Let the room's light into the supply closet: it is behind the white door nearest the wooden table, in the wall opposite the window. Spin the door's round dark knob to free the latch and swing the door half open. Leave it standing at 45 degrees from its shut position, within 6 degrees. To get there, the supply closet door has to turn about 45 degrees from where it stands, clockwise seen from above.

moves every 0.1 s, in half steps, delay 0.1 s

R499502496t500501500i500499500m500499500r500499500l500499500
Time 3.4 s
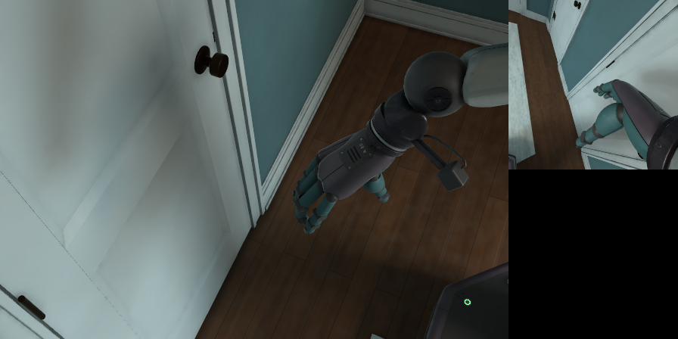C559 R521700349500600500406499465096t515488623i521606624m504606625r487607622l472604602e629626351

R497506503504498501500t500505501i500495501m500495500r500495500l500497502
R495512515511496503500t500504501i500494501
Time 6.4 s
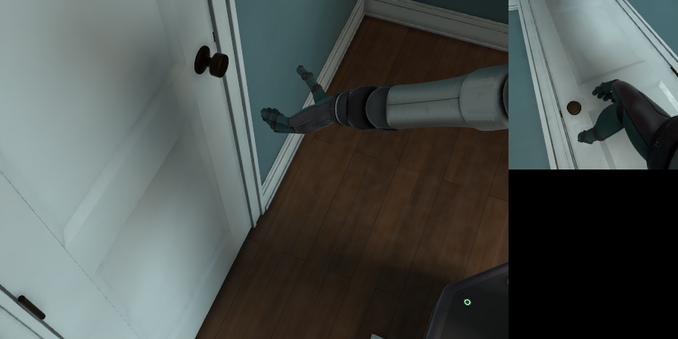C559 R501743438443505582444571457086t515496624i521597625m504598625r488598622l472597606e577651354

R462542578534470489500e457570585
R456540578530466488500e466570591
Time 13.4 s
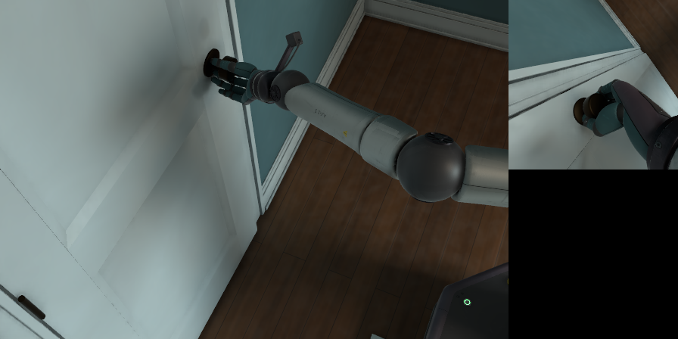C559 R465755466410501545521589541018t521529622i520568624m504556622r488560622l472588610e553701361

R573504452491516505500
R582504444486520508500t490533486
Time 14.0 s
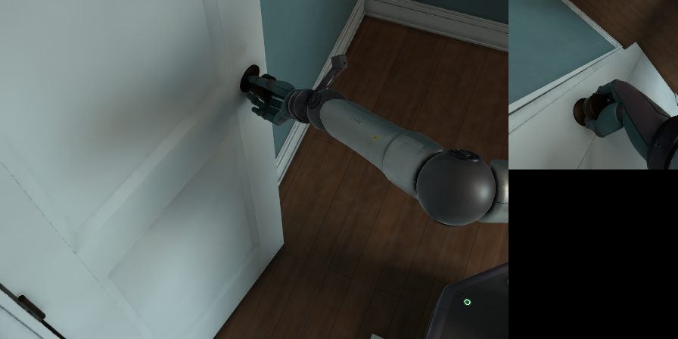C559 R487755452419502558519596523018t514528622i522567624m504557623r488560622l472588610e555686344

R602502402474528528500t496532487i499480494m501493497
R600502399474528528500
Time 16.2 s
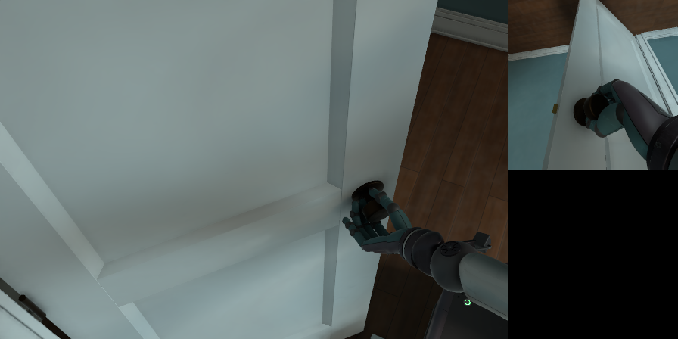C559 R537755382463501593467593486018t513529622i522567624m504558623r488560622l472588610e606678277

Rt500499500i500501500m500501500r500501500
Rt499497500i501503500m501504500r500504500l500503499
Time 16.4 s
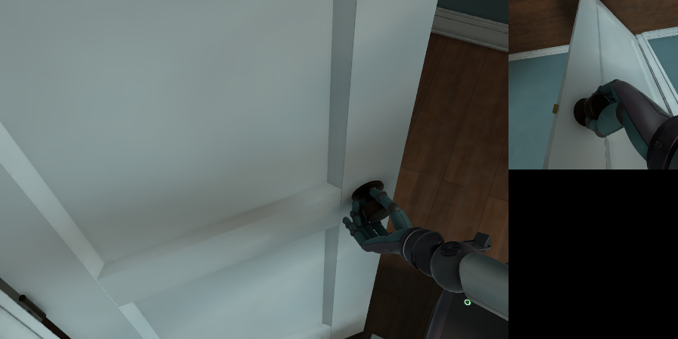C559 R538755382463500593467593486020t514528622i522568624m503557623r488560622l472588610e606678276

Rt499496500i501504500m501505500r500506500l500505498
Rt500482501i500517501m500522501r500520500l500511496
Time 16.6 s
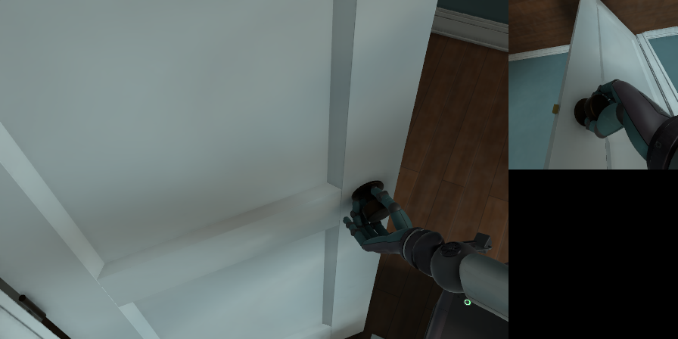C559 R538755382463500593467593487025t514525622i523570624m504561623r488562622l472588610e606679276

Rt501466501i499531500m501541500r500529501l500514494
Rt502473502i498522501m501543499r500525501
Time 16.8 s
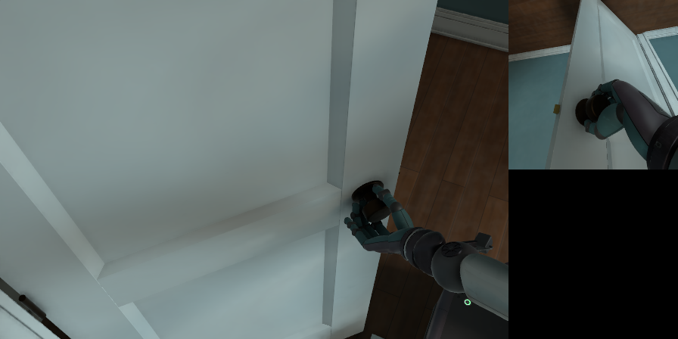C559 R539755382464500593467593487044t513517623i523579625m504572624r488573622l472593608e606679276

Rt501485500i499513500m500521500r500518500l500508496
Rm500502501r500511499l500504498
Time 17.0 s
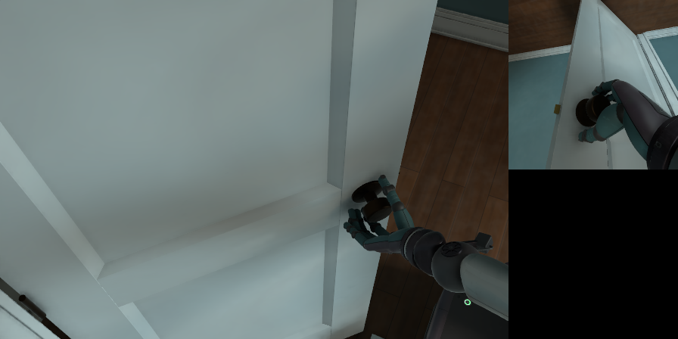C559 R539755382464500593467593487089t514495624i521597625m505602624r488591623l472602604e606679276

R499504493i500501500
R503504483m500496501l500499500
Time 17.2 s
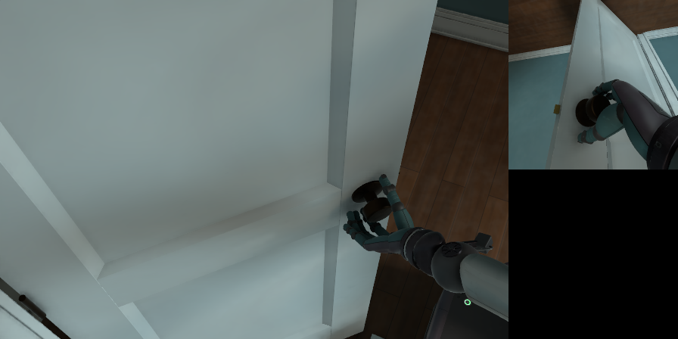C559 R539755382464500593467593487089t515495624i521599626m504601625r488597622l472604603e606679276

R511502465l500497502
R522502437l500496502
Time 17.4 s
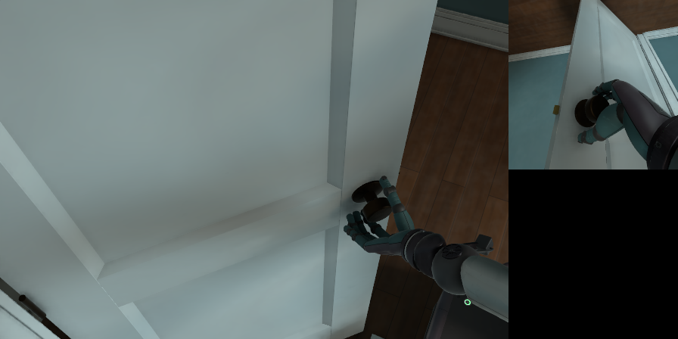C559 R539755381464500593467593487088t514495624i521598625m504599625r488599622l473602603e607679276

R531502412
R540504392
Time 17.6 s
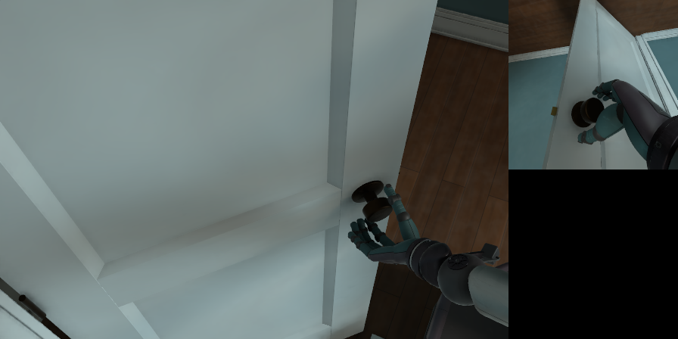C559 R541755375464500593467594487088t514495624i521598625m504599625r488599622l472600605e611679274

R543504386
R539502399l500499501e602498488
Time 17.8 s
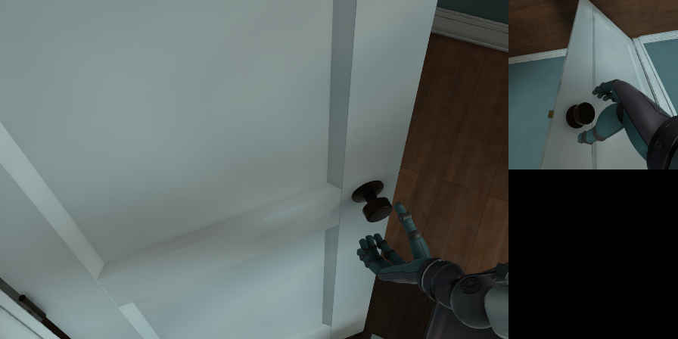C559 R544755366464500593467593487088t514495624i521598625m504599625r488599622l472599605e621679271

R530502419e581500495
R518502449l500499500e548498498
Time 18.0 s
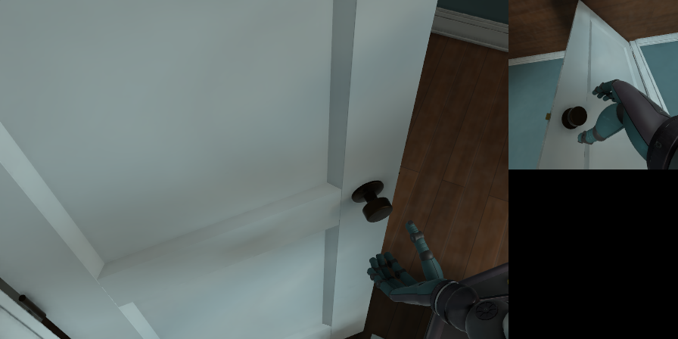C559 R548755357464500593467593487088t514495624i521598625m504599625r488599622l472599605e630679270

R508504473e521494502
Rl500501500
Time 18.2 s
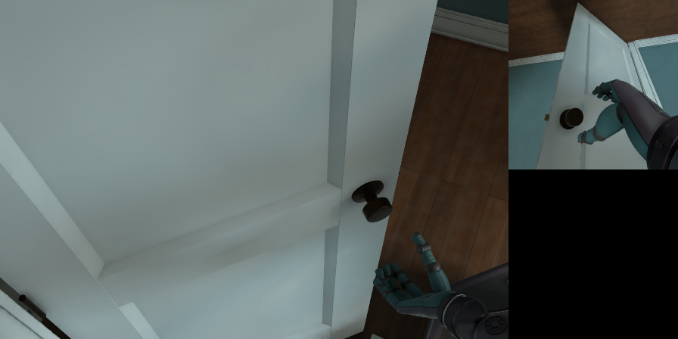C559 R550755353464500593467593487088t514495624i521598625m504599625r488599622l472598605e636680269

Rl500499501
hold
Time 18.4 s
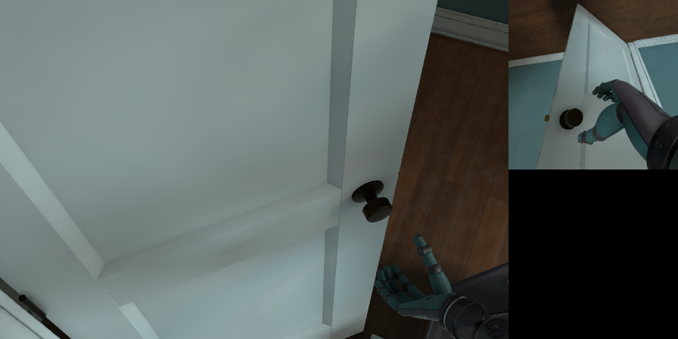C559 R550755353464500593467593487088t514495624i521598625m504599625r488599622l472599605e637680269

Rl500500501
hold
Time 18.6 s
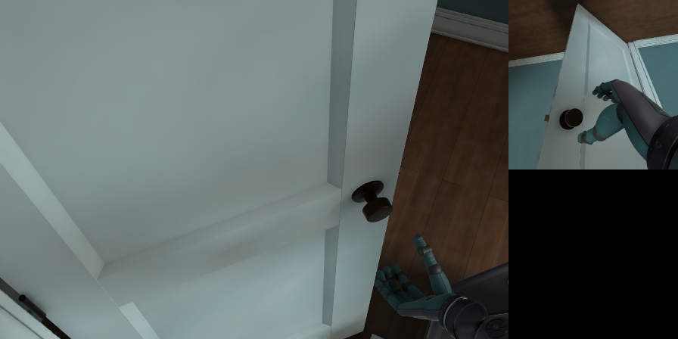C559 R550755353464500593467593487088t514495624i521598625m504599625r488599622l472597606e637680269

hold
R496502499
R494504497
hold
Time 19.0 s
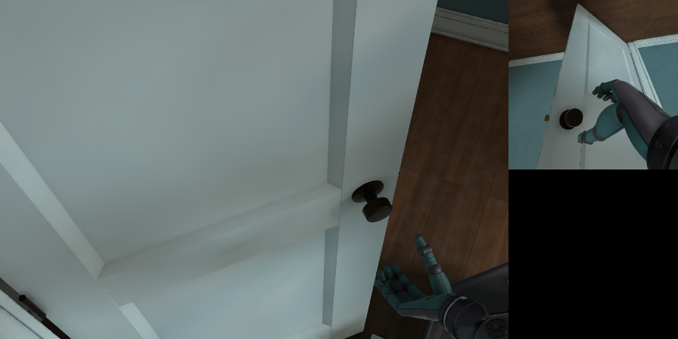C559 R550755353464500593467593487088t514495624i521598625m504599625r488599622l472597606e637680269

hold
hold
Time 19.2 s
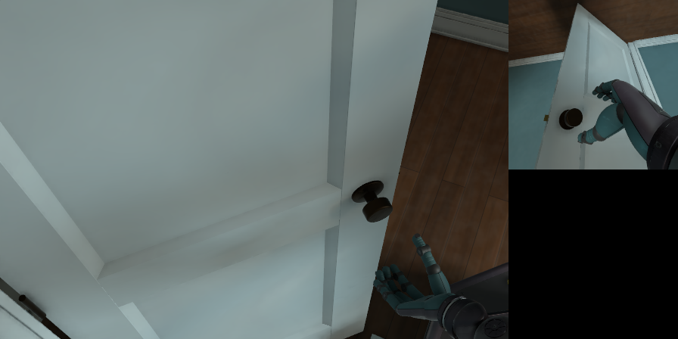C559 R549755353464500593467593487088t514495624i521598625m504599625r488599622l472597606e636680269

R500502497
hold
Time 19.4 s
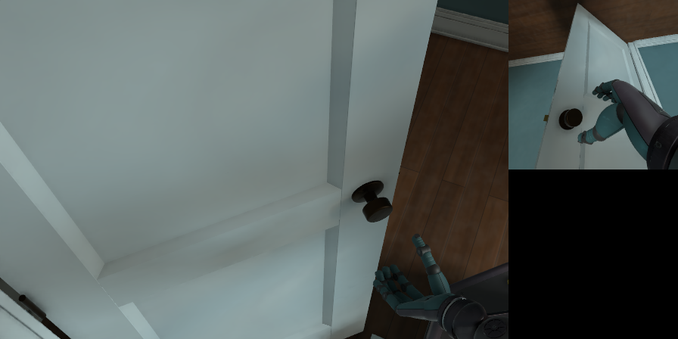C559 R549755353464500593467593487088t514495624i521598625m504599625r488599622l472597606e636680269

hold
hold
hold
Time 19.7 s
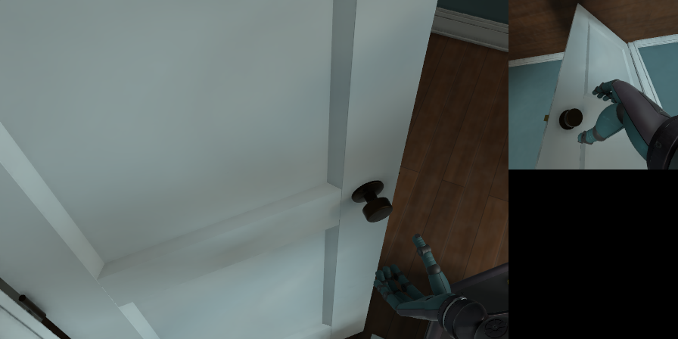C559 R549755353464500593467593487088t514495624i521598625m504599625r488599622l472597606e636680269

hold
hold
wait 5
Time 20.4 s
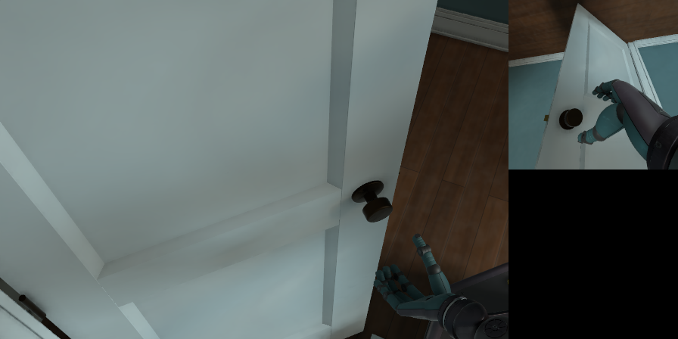C559 R549755353464500593467593487088t514495624i521598625m504599625r488599622l472597606e636680269

hold
hold
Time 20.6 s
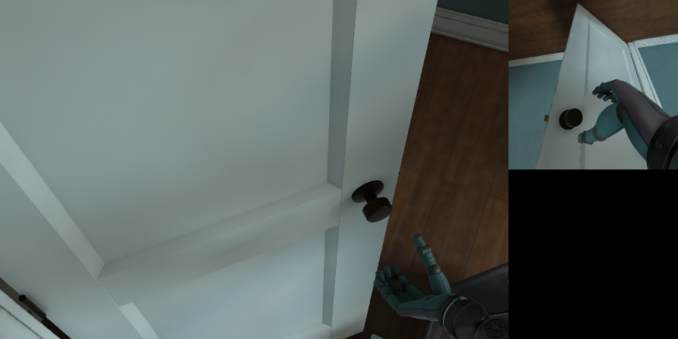C559 R549755353464500593467593487088t514495624i521598625m504599625r488599622l472597606e636680269

done
